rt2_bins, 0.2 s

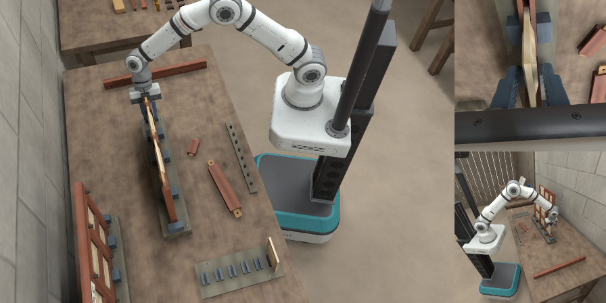R 625 200 164, -14 31 -94, -91 -42 0, 28. Base. Camera 177 1111 1334, 9 -56 -82, -99 -16 0

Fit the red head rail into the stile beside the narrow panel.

0 128 123 158 124 129 115 115 128 128 128
